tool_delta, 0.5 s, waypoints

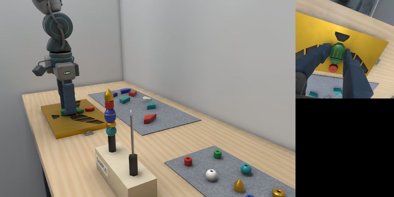R -261 240 748, -3 100 7, -49 -7 87, 39. Base. Camera 269, -1 28 96, 100 2 0

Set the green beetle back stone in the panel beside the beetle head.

R501500506499499500493 B500500500
